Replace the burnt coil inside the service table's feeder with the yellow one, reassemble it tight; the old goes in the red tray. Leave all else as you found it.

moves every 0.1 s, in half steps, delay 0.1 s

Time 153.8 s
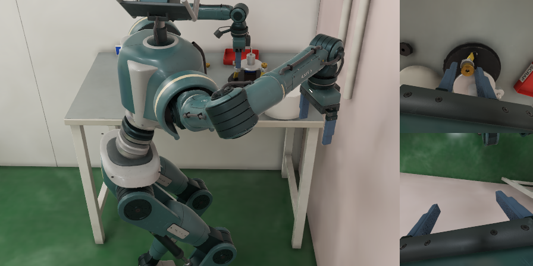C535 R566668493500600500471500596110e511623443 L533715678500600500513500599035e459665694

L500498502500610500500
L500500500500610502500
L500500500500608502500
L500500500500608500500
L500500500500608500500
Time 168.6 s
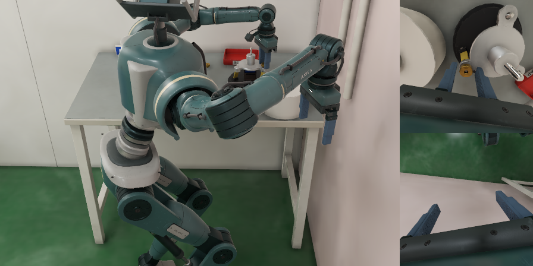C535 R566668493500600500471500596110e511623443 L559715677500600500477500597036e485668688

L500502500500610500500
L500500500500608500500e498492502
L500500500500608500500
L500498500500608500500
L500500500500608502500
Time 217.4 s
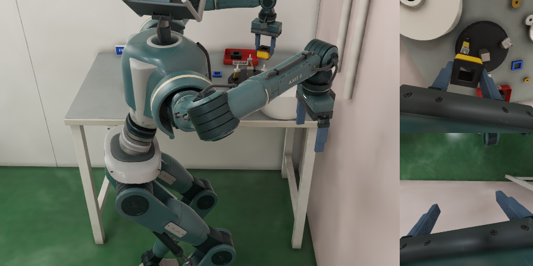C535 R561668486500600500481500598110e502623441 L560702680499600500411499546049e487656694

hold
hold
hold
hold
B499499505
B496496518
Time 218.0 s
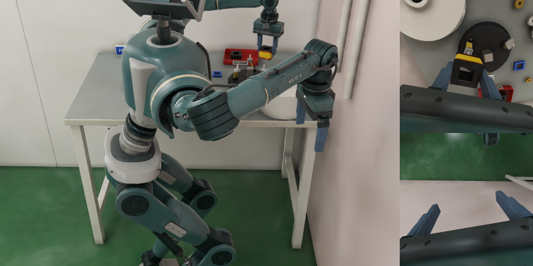C535 R561668486500600500481500598110e502623441 L561702680500600500411500546049e488656694

B493493532
B492493536
B494495527
hold
hold
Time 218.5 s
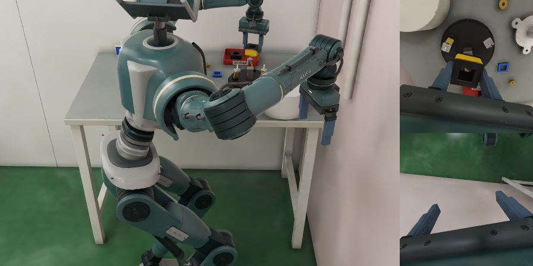C535 R565668493500600500471500596110e511623442 L546702685500600500407500537049e472656692

hold
hold
hold
hold
L498526500500480500500
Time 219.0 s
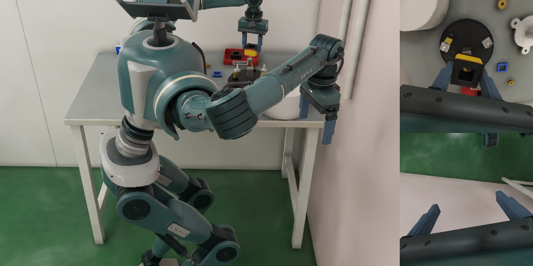C535 R566668493500600500471500596110e511623442 L547702685500600500407500537049e473656692

L498552500500462500500
L496560501500458498500
L498550498500464498500
L498528498500478500500
L500508500500492500500
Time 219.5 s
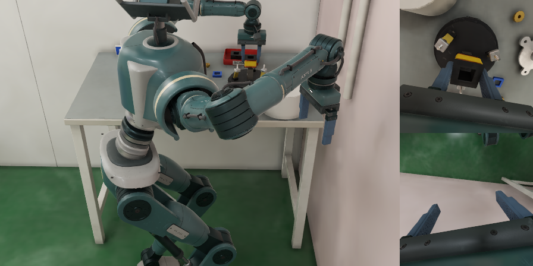C535 R566668493500600500471500596110e511623442 L546715685500600500400500507049e471660692

hold
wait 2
L500502500
L500506500
L500510500
L500510500
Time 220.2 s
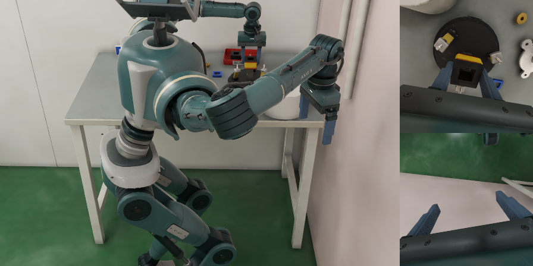C535 R566668493500600500471500596110e511623442 L546716686500600500400500506049e471661692

L500508500
L500508500
L500508500
L500508500
L500508498
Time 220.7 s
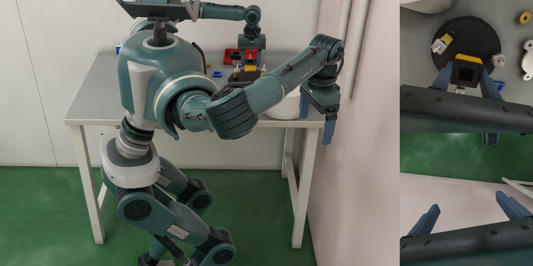C535 R566668493500600500471500596110e511623442 L546719686500600500400500506049e471661692

L500508498
L500508500
L500508500
L500508500
L500508500
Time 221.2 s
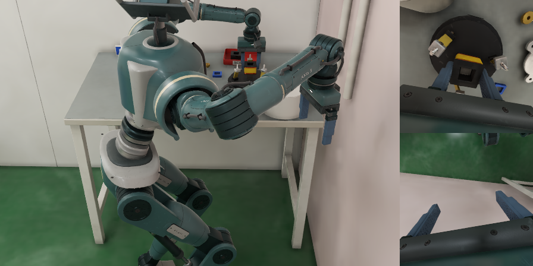C535 R566668493500600500471500596110e511623442 L546722686500600500400500506049e472662692

L500508500
L500508500
L500508500
L500510498
L500510498
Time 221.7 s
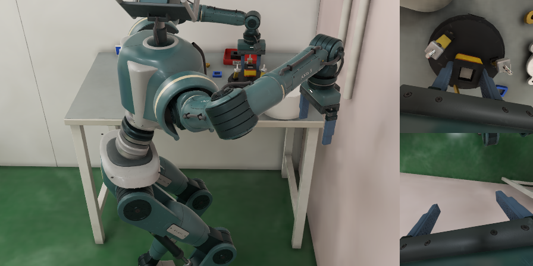C535 R566668493500600500471500596110e511623442 L546725686500600500400500506049e472663692

L500508500
L500506500
L500508500
L500510500
L500508500
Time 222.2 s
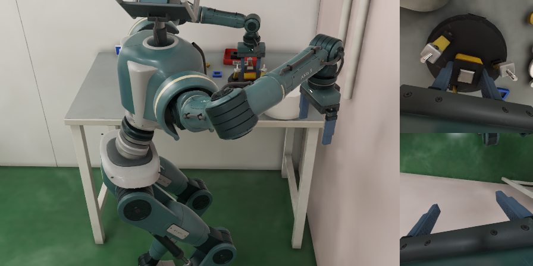C535 R566668493500600500471500596110e511623442 L546728685500600500400500506049e472664692

hold
hold
L498502500500500500514
hold
hold
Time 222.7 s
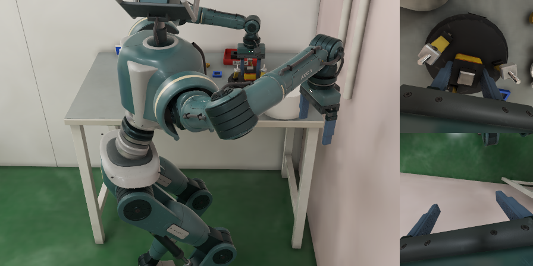C535 R566668493500600500471500596110e511623442 L546729686500600500400500506056e472665692

hold
L500492500
L500474500
L502454500e498478502
L502440500
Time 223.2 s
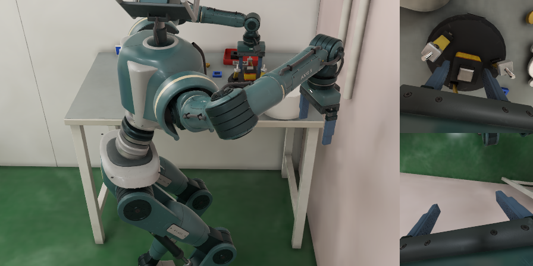C535 R566668493500600500471500596110e511623442 L546726686500600500400500506063e472664692

L491434508500500500491
L475432519
L456448535
L438476549
L427506555
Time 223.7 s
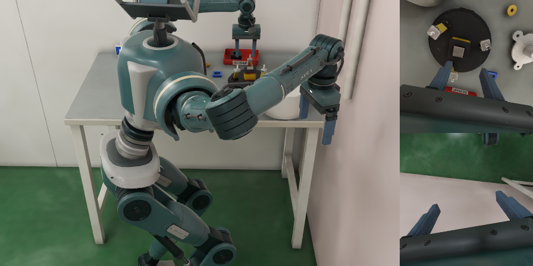C535 R566668492500600500471500596110e511623442 L539710691500600500400500506054e466659693

L429530552
L438550548
L445566543
L450574538
L452572536
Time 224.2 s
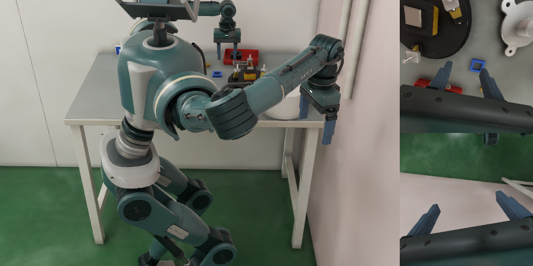C535 R566668493500600500471500596110e511623442 L521722704500600500400500506054e448661694

L457562531
L468548524
L483528516
L493510505
L498500500
